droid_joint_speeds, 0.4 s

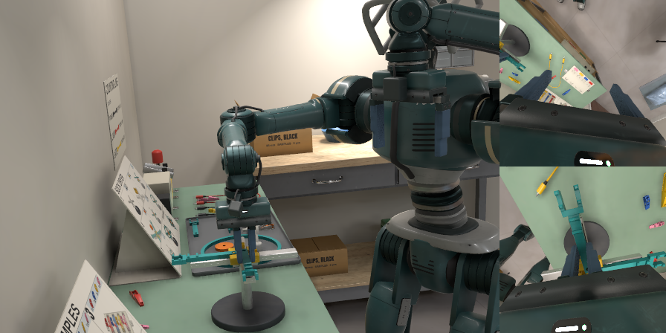R joints 88 25 -93 81 -91 87 -1, 525 -106 1009, 0 -1 -100, 84 -55 1, 15. L joints 131 46 -104 93 -61 105 -132, 433 238 1272, 0 0 -100, 0 100 0, 110. Torso joints 472. Base. Camera 1218 805 1476, -60 -76 -23, -77 63 -7

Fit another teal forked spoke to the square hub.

[-0.05, -0.01, -0.02, -0.03, -0.02, -0.04, -0.01, 1.00, 0.00, 0.00, 0.00, -0.01, 0.00, 0.00, 0.00, 0.00, 0.000, 0.000, 0.000, 0.000]
